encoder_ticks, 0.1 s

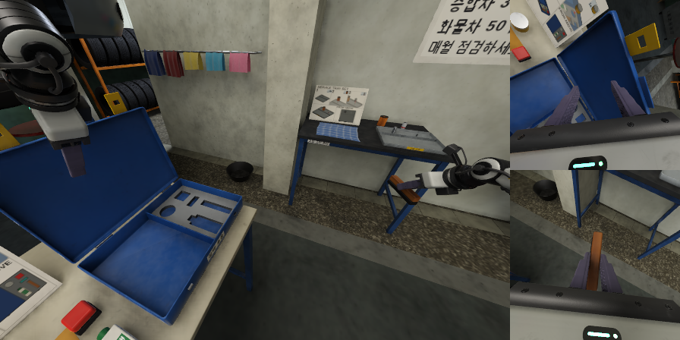R joints 88 77 -106 62 -72 34 -15, 573 -660 111, 64 -8 -76, -13 -99 0, 21. L joints 129 43 -114 95 -97 102 -4, 533 359 356, 29 50 -81, 64 53 56, 70. Torso joints 375. Base. Camera 157 -12 559, 80 -11 -59, -13 -99 0
3050,2929,838,2759,1232,2439,1875,21,3518,2534,756,3134,949,3205,2005,70,375,0,0,2048

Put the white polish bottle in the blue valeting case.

3051,2929,838,2759,1229,2439,1877,0,3531,2616,769,3255,1035,3211,1938,70,374,0,0,2048
